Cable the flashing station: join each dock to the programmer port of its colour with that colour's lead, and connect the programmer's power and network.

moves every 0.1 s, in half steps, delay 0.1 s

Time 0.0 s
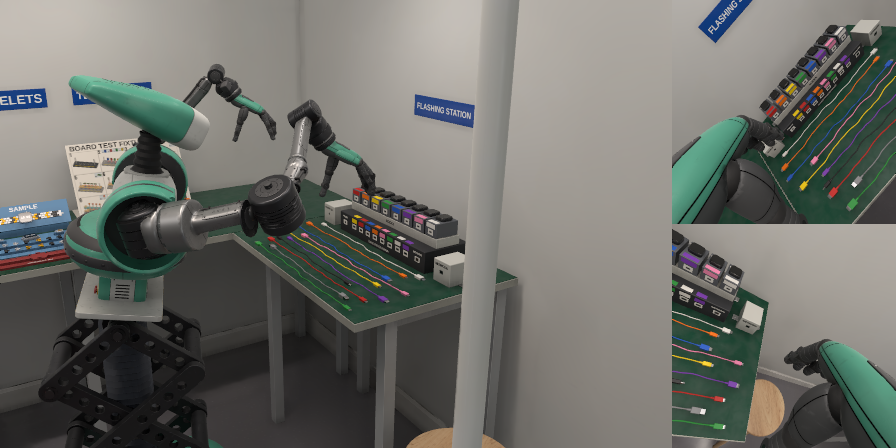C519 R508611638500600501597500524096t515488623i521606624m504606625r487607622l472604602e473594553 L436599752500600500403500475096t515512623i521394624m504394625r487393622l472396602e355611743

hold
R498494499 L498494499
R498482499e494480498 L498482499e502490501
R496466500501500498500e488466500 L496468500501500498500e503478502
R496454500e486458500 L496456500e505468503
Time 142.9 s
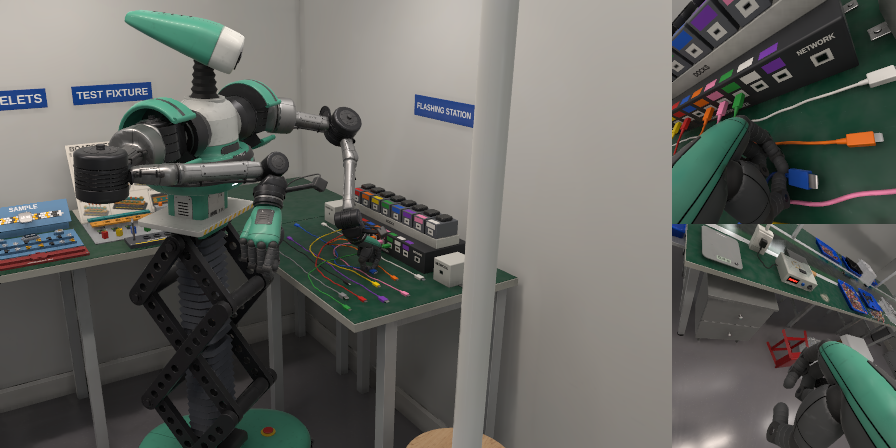C519 R470629544500600500488500401008t518530607i518564608m506544574r490540566l479539560e395574536 L528691698501600500445500417000t512459606i520448608m507455564r490457557l478458551e506590742

Lt504512501i498487500m499500507r500503508l501502508
Lt504513502i497487501m499500506
Lt502506501i499494501m500500505r500500504
Li500499500m500500502
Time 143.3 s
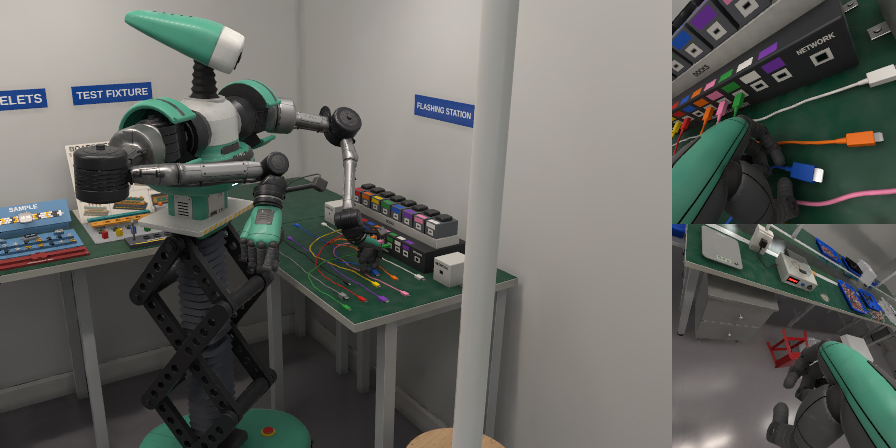C519 R470629544500600500488500401008t518530607i518564608m506544574r490540566l479539560e395574536 L528691698501600500445500417010t517471607i518435608m506456572r490460564l479461559e506590742

Lm500500502
Lm500500501
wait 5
L500498500
L500496500
L497490501
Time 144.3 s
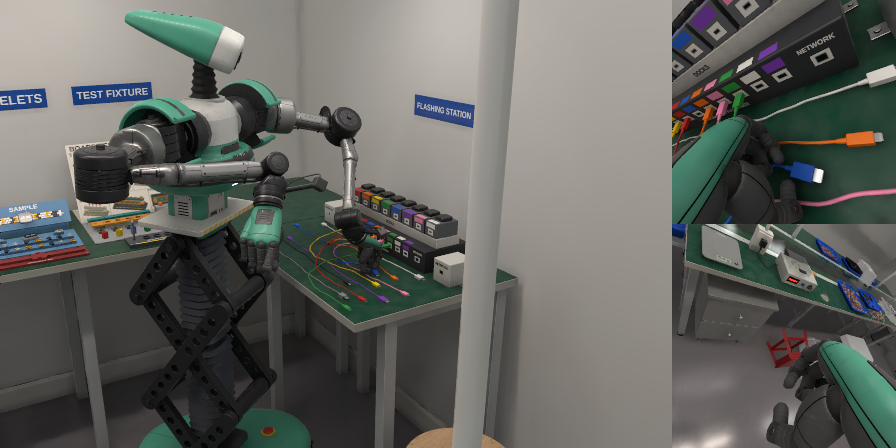C519 R470629544500600500488500401008t518530607i518564608m506544574r490540566l479539560e395574536 L528691698501600500445500417010t518471607i518435608m506456574r490460566l479461559e506590742

L496484500500504500500
L494480501500510500500
L494476506500518500500
L493478510500522500500
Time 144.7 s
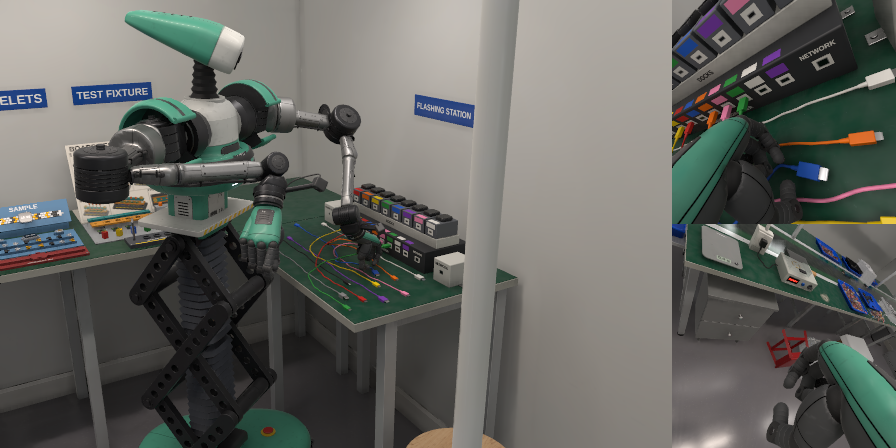C519 R470629544500600500488500401008t518530607i518564608m506544574r490540566l479539560e395574536 L527687698501600500439500421010t518471607i518435608m506456574r490460566l479461559e505587745

L492482512500524500500
L495490511500522500500
L497494508500518500500e484500525
L498496506500512500500e487502520
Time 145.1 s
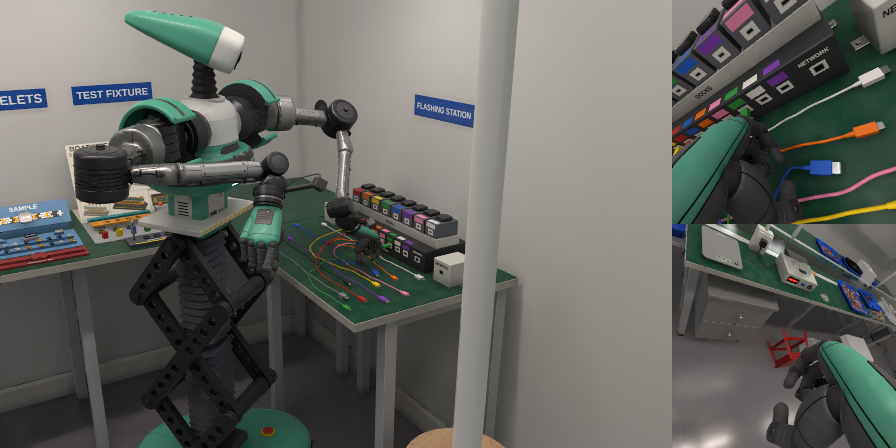C519 R470629544500600500488500401008t518530607i518564608m506544574r490540566l479539560e395574536 L526685701501600500427500432010t518471607i518435608m506456574r490460566l479461559e502585750

hold
hold
hold
hold
L502502497500506500500t500498499i500501499
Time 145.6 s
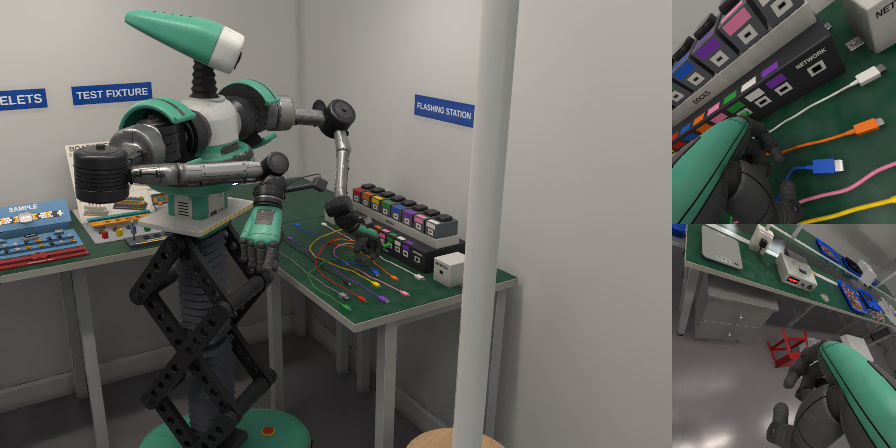C519 R470629544500600500488500401008t518530607i518564608m506544574r490540566l479539560e395574536 L526685701501600500426500432010t518471607i518435608m506456574r490460566l479461559e501585751

L505506496500516500500t500496498i500504498m500500498r500499498l500500498
L510512495500526500500t500499499i500501500m500501500r500499500l500501500
L514514493500532500500t500501500m500500501r500500501
L513516491500534500500l500500501e491508511
